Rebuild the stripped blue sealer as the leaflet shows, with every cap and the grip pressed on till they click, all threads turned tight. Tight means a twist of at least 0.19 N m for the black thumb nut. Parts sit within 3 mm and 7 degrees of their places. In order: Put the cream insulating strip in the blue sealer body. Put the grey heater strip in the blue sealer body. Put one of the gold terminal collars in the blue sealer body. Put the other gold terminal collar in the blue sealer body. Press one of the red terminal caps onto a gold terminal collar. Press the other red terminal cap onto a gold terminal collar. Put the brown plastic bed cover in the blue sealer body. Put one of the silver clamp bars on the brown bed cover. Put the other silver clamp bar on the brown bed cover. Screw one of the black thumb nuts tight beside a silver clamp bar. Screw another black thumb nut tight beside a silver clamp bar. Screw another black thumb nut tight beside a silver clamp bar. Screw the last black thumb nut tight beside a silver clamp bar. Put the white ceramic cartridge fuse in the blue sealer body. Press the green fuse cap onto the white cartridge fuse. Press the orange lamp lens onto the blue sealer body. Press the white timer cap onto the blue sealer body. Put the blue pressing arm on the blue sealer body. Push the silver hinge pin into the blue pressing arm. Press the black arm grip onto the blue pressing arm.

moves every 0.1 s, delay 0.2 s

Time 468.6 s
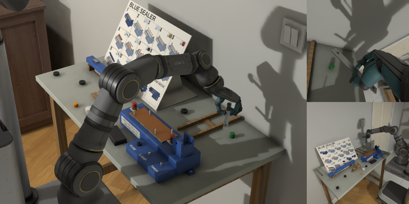C532 R560726582500600500599500484004t515525591i516547592m505538552e480666530

R463497519500477500500
R462499520500477500500
R461499521500477501500
R461500520500476501500
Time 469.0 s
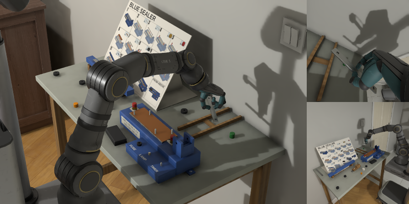C532 R548724588500600500599500512004t515525591i516547592m505538552e473661525

R462499520500477501500
R465499518500479500500
R470499516500481500500
R477500512500486500500
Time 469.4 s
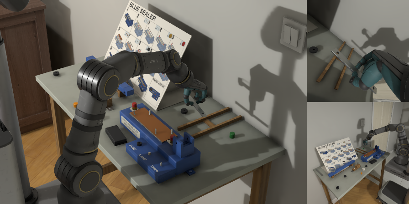C532 R534724596500600500592500539004t515525591i516547592m505538552e468658521

R484500508501490501500
R491500505500494501500
R495499503500496501500
R497499502
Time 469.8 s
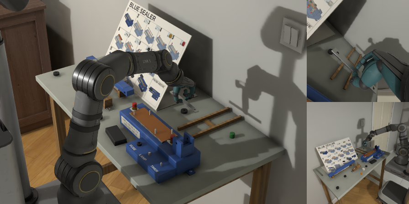C532 R526724600500600500584500554004t515525591i516547592m505538552e465657519

hold
hold
hold
B499500500
B490501500
